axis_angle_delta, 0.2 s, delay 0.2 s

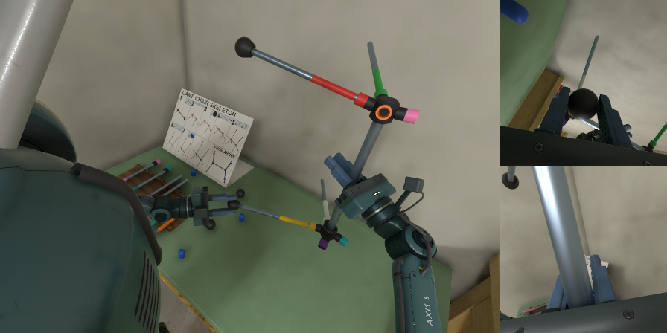R 561 -21 381, 19 95 26, 98 -20 2, 18. L 454 193 131, 84 -54 0, 17 27 95, 34. Base. Camera 121 -186 677, 57 55 -61, 74 -67 8

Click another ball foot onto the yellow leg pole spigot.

right position: -0.1 0.1 0.0; rotation: 0.99 0.08 -0.10 0.3; gripper: 0.0
left position: 0.4 -0.9 0.5; rotation: -0.73 -0.38 -0.57 0.9; gripper: 0.0
base: 0.0 0.0 0.0
